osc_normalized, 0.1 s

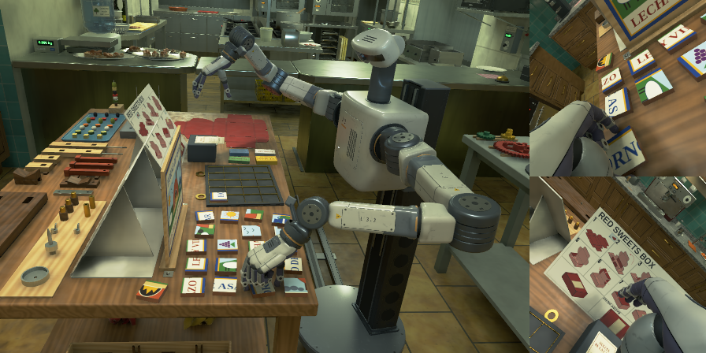R 534 -324 283, 0 0 -100, 100 0 0, 96, tips 15 -12 123, 21 106 124, 4 106 125, -13 107 122, -28 104 102. L 507 412 18, 0 0 -100, -100 -3 0, 41, tips 14 -8 125, 15 -85 126, 6 -44 74, -10 -40 66, -22 -39 60. Base. Camera 718 1161 667, -24 -87 -43, -97 23 6

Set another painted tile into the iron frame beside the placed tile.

[0.000, 0.000, 0.000, 0.000, 0.000, 0.000, -1.00, 0.000, 0.000, 0.000, 0.000, 0.000, 0.000, 0.000, 0.000, 0.000, 0.000, 0.000, 0.000, 0.000, 0.000, 0.000, 0.000, 0.000, 0.000, 0.000, 0.000, 0.000, 0.26, 0.000, -0.009, 0.000, 0.000, 0.009, 0.000, 0.000, 0.000, 0.000, 0.000, 0.000, 0.000, 0.000, 0.000, 0.000, 0.000, 0.000, 0.000]
